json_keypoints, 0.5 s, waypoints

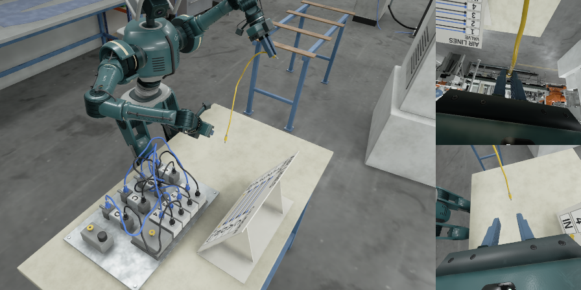R 499 -178 231, -8 71 -70, 99 11 0, 35. L 592 92 497, 67 -3 -74, 5 100 1, 11. Base. Camera 1096 -982 1038, -42 62 -66, 80 60 6
{"right": {"points": [508.5, -264.2, 314.1, 471.5, -181.6, 230.6, 526.5, -175.3, 230.7]}, "left": {"points": [511.5, 95.7, 586.1, 593.1, 108.1, 497.6, 591.6, 76.8, 497.4]}, "base": [0.0, 0.0, 0.000]}

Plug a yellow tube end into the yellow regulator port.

{"right": {"points": [568.3, -185.1, 266.6, 518.1, -113.4, 180.1, 571.0, -97.0, 180.7]}, "left": {"points": [508.4, 104.9, 554.0, 589.6, 111.7, 465.4, 588.6, 91.4, 465.2]}}
